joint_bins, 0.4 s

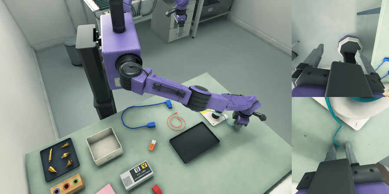R joints 87 35 59 46 -51 -71 -127, 648 -382 16, 9 -2 -100, 43 90 2, 30. L joints 152 51 29 114 -35 -86 63, 455 281 249, 0 0 -100, 0 -100 0, 94. Torso joints 770. Base. Camera 36 -790 921, 11 61 -78, 98 -18 0

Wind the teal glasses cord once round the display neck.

150 136 139 135 135 90 141 81 128 128 128 128 128 128 128 255 128 128 128 128
